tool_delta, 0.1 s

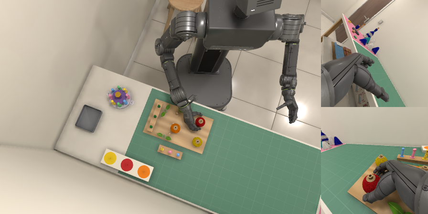R 188 1347 211, 72 68 -13, -18 0 -98, 63, tips 13 1 105, 18 76 105, 3 77 105, -10 77 102, -23 78 91. L 629 1307 241, -66 -10 -74, -74 -8 67, 81, tips 13 10 103, 18 -89 104, 3 -89 105, -11 -90 102, -24 -88 86. Base. Camera 1384, -2 98 21, 100 2 0

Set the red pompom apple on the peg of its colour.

R500500500500500500488t500504500i500494500m500495500r500495500l500496501 L500500500 B500500500
